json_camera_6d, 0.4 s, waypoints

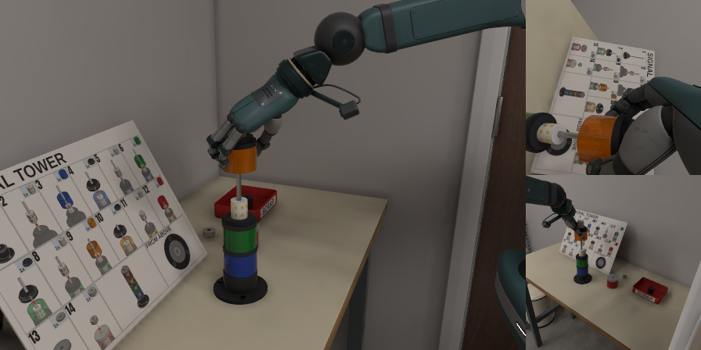R -38 -34 840, -32 64 70, -81 19 -55, 51, tips 14 12 124, 24 78 125, 6 78 126. Camera 506, 0 -94 -34
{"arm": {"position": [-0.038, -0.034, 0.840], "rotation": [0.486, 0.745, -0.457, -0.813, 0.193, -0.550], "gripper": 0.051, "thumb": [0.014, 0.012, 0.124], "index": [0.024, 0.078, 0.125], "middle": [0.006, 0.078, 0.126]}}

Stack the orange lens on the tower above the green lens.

{"arm": {"position": [-0.038, -0.022, 0.845], "rotation": [0.487, 0.745, -0.456, -0.812, 0.194, -0.550], "gripper": 0.036, "thumb": [0.016, 0.029, 0.122], "index": [0.023, 0.070, 0.124], "middle": [0.006, 0.069, 0.123]}}
